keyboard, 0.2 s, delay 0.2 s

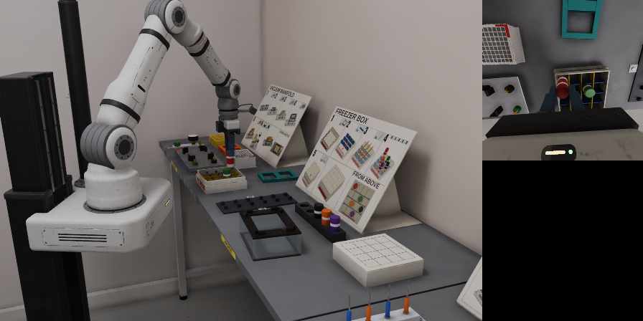R -52 459 1664, 0 100 0, 31 0 -95, 24. Base. Camera 1410, -1 28 96, 100 3 0

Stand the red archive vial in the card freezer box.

> f5 x5
